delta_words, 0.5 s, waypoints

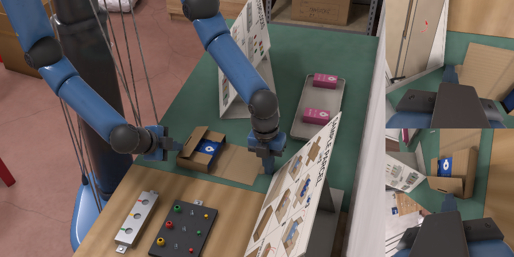R -106 963 1060, 53 65 54, -7 67 -74, 0. L 153 999 990, 10 99 -5, -90 11 42, 0. Base. Camera 1012, -4 65 76, 100 6 0

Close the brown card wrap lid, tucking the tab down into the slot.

R left 1 down 5 away 1 tipleft 1 open 1 L left 12 up 7 away 6 tipaway 0 B500500500
